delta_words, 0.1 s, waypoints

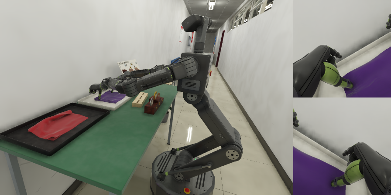R -330 414 1357, -43 90 -4, -88 -41 23, 55, tips 15 -1 126, 14 95 127, 7 44 70, -10 40 63, -22 40 56. L -389 415 1174, -32 91 28, 86 40 -33, 53, tips 15 -1 126, 14 -95 127, 7 -44 69, -10 -40 62, -22 -40 56. Base. Camera 1235, 2 33 94, 100 -6 0

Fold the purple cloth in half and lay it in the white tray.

R left 1 up 12 away 1 open 18t500488497i501511498m500500504r500500502l500500501 L left 1 up 11 tipaway 0 open 24t500520494i501489497m499500505r500500502l500500502 B500500500
